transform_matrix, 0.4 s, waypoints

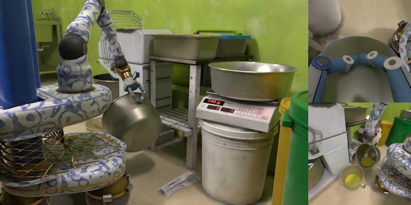R 397 -6 413, -4 -69 -72, -85 40 -34, 0, tips 0 -7 141, 6 1 142, -8 3 147. Camera -414 -1027 769, 64 72 -26, 75 -66 1
matrix: -0.528 -0.849 -0.036 0.397 -0.599 0.402 -0.692 -0.006 0.602 -0.344 -0.721 0.413; gripper: 0.000; thumb: 0.000 -0.007 0.141; index: 0.006 0.001 0.142; middle: -0.008 0.003 0.147

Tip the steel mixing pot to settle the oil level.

matrix: -0.529 -0.848 -0.035 0.392 -0.615 0.410 -0.674 0.012 0.586 -0.335 -0.738 0.476; gripper: 0.011; thumb: 0.000 0.003 0.135; index: -0.012 -0.008 0.128; middle: 0.020 -0.011 0.123
